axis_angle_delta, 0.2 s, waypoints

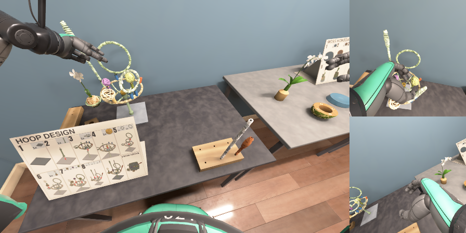R 408 -380 486, 29 79 -54, 94 -34 0, 53, tips 15 13 124, 24 81 125, 7 81 125, -10 40 66, -21 39 59. L 565 296 438, 43 -57 -69, -77 -63 4, 38, tips 15 -21 125, 24 -73 125, 6 -74 125, -10 -40 66, -21 -39 59. Base. Head 3 45. Camera 109 4 638, 66 3 -75, 4 -100 0

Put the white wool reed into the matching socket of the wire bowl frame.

right position: 0.0 0.0 0.0; gripper: 5.3; thumb: 0.0 0.0 0.0; index: 0.0 0.0 0.0; middle: 0.0 0.0 0.0; ring: 0.0 0.0 0.0; little: 0.0 0.0 0.0
left position: -2.4 -5.2 0.3; rotation: 0.00 0.00 -1.00 3.0; thumb: 0.0 0.0 0.0; index: -0.1 0.1 0.0; ring: 0.0 0.0 0.0; little: 0.0 0.0 0.0
head: 0.0 -0.1
